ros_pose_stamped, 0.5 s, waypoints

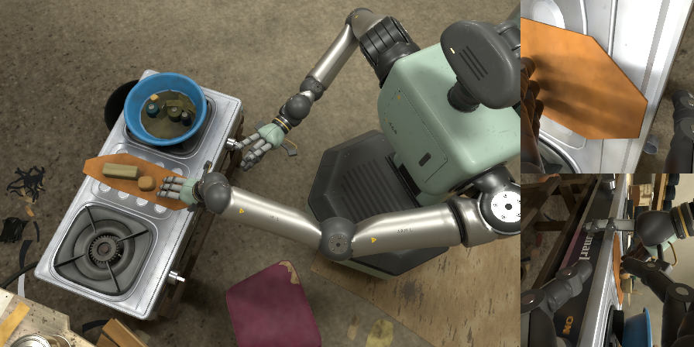R 476 -208 529, 90 38 -20, 19 8 98, 30, tips 0 -25 145, 23 102 130, 0 23 147, -23 102 129. L 677 -199 492, 33 -33 -89, -63 62 -47, 126, tips 0 76 145, 23 -74 147, 0 -74 147, -23 -74 147. Camera 665 235 1703, -17 -32 -93, -91 42 2
right_pose: {position: {x: 0.4761, y: -0.2085, z: 0.5294}, orientation: {x: 0.430, y: 0.645, z: 0.525, w: 0.351}}
right_gripper: {position: 0.0296}
right_thumb: {thumb_x: 0.0000, thumb_y: -0.0246, thumb_z: 0.1447}
right_index: {index_x: 0.0230, index_y: 0.1018, index_z: 0.1300}
right_middle: {middle_x: 0.0000, middle_y: 0.0228, middle_z: 0.1466}
right_ring: {ring_x: -0.0230, ring_y: 0.1022, ring_z: 0.1294}
left_pose: {position: {x: 0.6772, y: -0.1987, z: 0.4924}, orientation: {x: -0.372, y: 0.897, z: -0.222, w: 0.090}}
left_gripper: {position: 0.1261}
left_thumb: {thumb_x: 0.0000, thumb_y: 0.0757, thumb_z: 0.1449}
left_index: {index_x: 0.0230, index_y: -0.0741, index_z: 0.1465}
left_middle: {middle_x: 0.0000, middle_y: -0.0741, middle_z: 0.1465}
left_ring: {ring_x: -0.0230, ring_y: -0.0741, ring_z: 0.1465}

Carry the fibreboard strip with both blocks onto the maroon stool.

right_pose: {position: {x: 0.4762, y: -0.2090, z: 0.5286}, orientation: {x: 0.430, y: 0.645, z: 0.525, w: 0.351}}
right_gripper: {position: 0.0300}
right_thumb: {thumb_x: 0.0000, thumb_y: -0.0248, thumb_z: 0.1446}
right_index: {index_x: 0.0230, index_y: 0.1032, index_z: 0.1290}
right_middle: {middle_x: 0.0000, middle_y: 0.0235, middle_z: 0.1464}
right_ring: {ring_x: -0.0230, ring_y: 0.1028, ring_z: 0.1288}
left_pose: {position: {x: 0.6773, y: -0.1988, z: 0.4844}, orientation: {x: -0.372, y: 0.897, z: -0.222, w: 0.090}}
